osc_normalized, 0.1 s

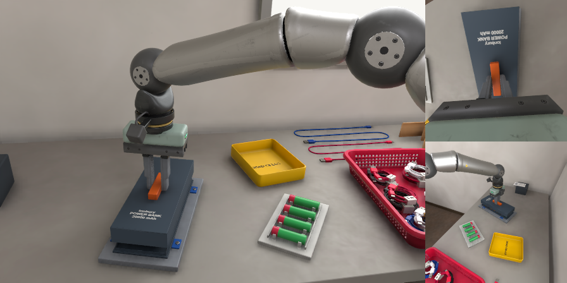R 590 -428 902, 0 0 -100, 96 -29 0, 17. Camera 604 216 1301, -17 -89 -43, -98 17 3

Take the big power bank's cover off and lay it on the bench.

[-0.021, 0.008, 0.042, 0.000, 0.000, 0.000, 1.00]
